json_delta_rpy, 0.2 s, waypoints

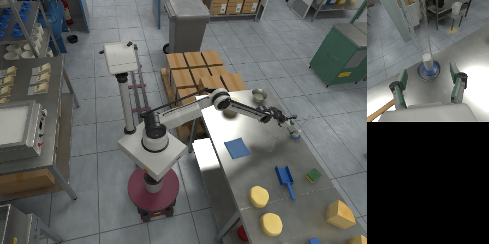R 814 -712 957, 41 -71 -57, -87 -49 0, 106. Base. Camera -623 -642 2308, 53 35 -78, 63 -77 8

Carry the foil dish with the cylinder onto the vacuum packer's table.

{"arm": {"position": {"x": 1.9, "y": -1.5, "z": -16.0}, "rotation": {"roll": 0.2, "pitch": 0.0, "yaw": 0.1}}, "base": {"forward": 0.1, "left": 0.2, "turn_left": 0.0}}
